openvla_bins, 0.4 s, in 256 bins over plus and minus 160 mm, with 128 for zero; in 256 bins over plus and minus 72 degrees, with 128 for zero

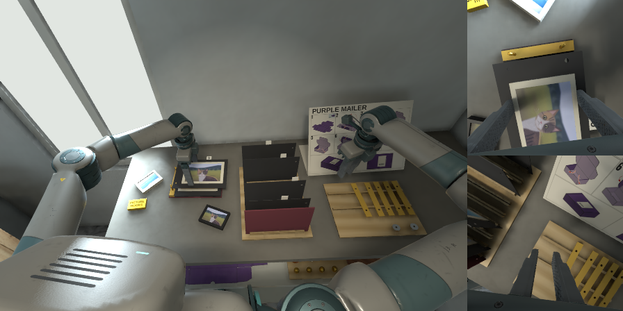R 400 60 898, 0 60 80, 92 -32 23, 26. L -174 67 1070, 6 67 74, 4 -74 67, 114. Base. Camera 907, -6 -67 -74

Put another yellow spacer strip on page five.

185 171 159 123 144 142 51 128 128 128 128 128 128 201 128 128 128
